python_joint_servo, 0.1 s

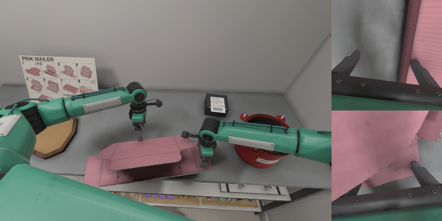R joints 70 23 -105 97 67 -70 -24, 498 -48 815, 0 0 -100, 97 25 0, 101. L joints 52 48 -70 100 75 -88 -27, 516 252 875, -19 -8 -98, -95 -25 20, 110. Torso joints 732. Base. Head 16 49. Camera 129 22 1519, 63 18 -76, 27 -96 0
right.servo_j([1.217, 0.396, -1.838, 1.691, 1.172, -1.228, -0.411])
right.gripper.move(0.101)
left.servo_j([0.907, 0.834, -1.228, 1.745, 1.309, -1.544, -0.463])
left.gripper.move(0.110)
torso.move(0.732)
base.move(0.000, 0.000, 0.000)
head.move(0.278, 0.855)

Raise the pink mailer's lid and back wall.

right.servo_j([1.213, 0.395, -1.840, 1.688, 1.172, -1.226, -0.408])
left.servo_j([0.900, 0.840, -1.235, 1.758, 1.276, -1.526, -0.454])
